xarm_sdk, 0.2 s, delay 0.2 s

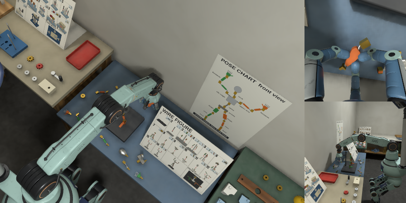R 641 -90 688, 0 0 -100, 34 94 0, 16, tips 0 -20 133, 12 8 130, -11 7 130. Base. Camera -33 -398 2192, 41 18 -89, 57 -82 9
arm.set_servo_cartesian([640.6, -90.1, 688.2, -179.8, 0.2, 159.9])
arm.set_gripper_position(97)
arm.move_thumb(0.0, -20.4, 132.5)
arm.move_index(11.7, 8.5, 129.7)
arm.move_middle(-11.4, 7.1, 129.9)
base.move(0.0, 0.0, 0.0)

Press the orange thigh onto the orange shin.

arm.set_servo_cartesian([619.7, -85.8, 742.2, -184.2, -2.9, 149.7])
arm.set_gripper_position(7)
arm.move_thumb(0.0, -8.4, 123.5)
arm.move_index(12.4, -0.5, 127.7)
arm.move_middle(-12.3, 0.9, 128.4)
base.move(0.0, 0.1, 0.0)
